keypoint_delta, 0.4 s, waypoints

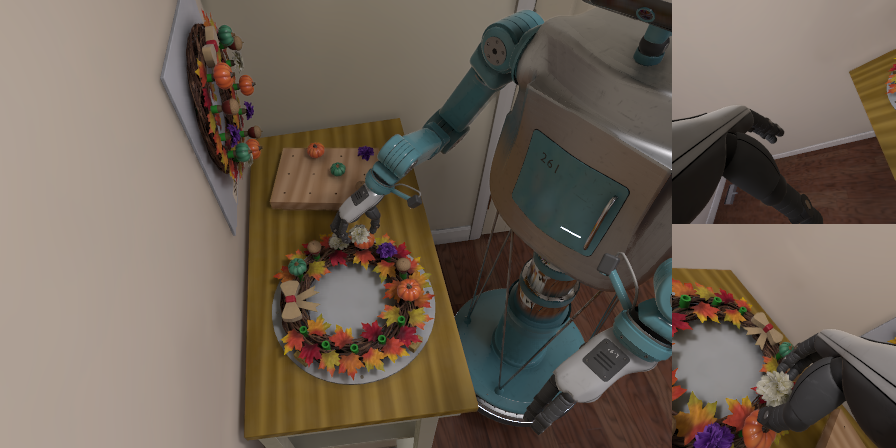R -38 884 652, 0 100 1, -96 0 -29, 48, tips 16 14 125, 21 77 126, 4 78 125. L 245 689 213, 0 100 0, 83 0 56, 96, tips 15 12 123, 21 -106 124, 4 -106 125. Base. Camera 1046, -8 79 61, 99 10 0

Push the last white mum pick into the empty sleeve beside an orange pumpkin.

R569501362491499512512499486t500501500i500499500m500499500 L500500500 B500500500
